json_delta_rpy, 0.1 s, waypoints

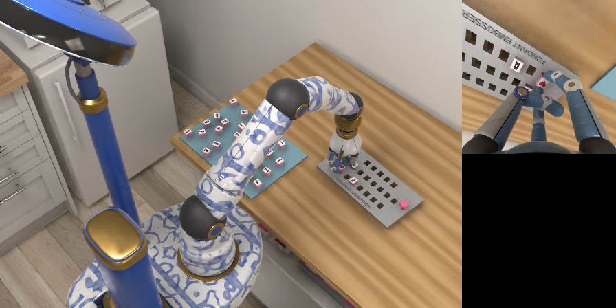R 567 -13 46, 1 -3 -100, 5 100 -3, 29, tips 0 29 102, 17 10 151, -17 9 151. Base. Camera -415 -717 1513, 40 50 -76, 75 -66 -5

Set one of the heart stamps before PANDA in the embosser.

{"arm": {"position": {"x": 0.2, "y": -0.9, "z": -6.3}, "grip": 0.10, "thumb": {"thumb_x": 0.0, "thumb_y": -0.5, "thumb_z": -0.6}, "index": {"index_x": -7.4, "index_y": -0.9, "index_z": -2.1}, "middle": {"middle_x": 6.5, "middle_y": -0.8, "middle_z": -2.2}}, "base": {"forward": 0.4, "left": -0.1, "turn_left": 0.0}}
